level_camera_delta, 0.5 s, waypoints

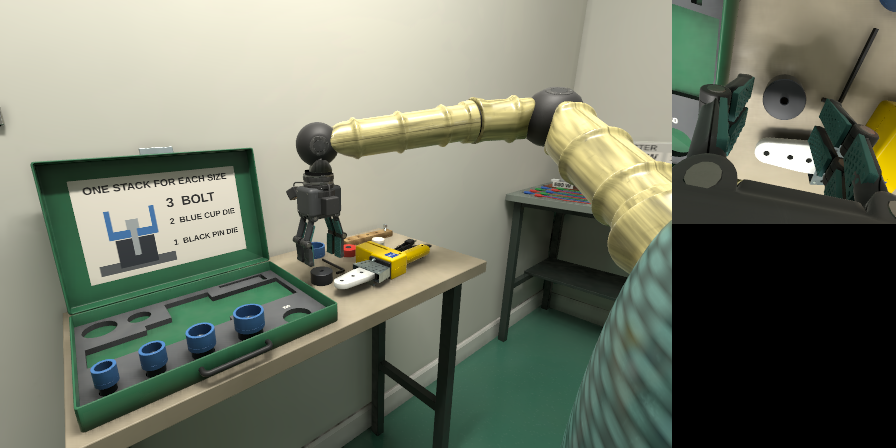R -40 272 715, -1 100 0, 80 1 61, 66. Base. Camera 1142, -1 28 96, 100 2 0

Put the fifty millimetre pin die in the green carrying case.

R500540499 B500500500
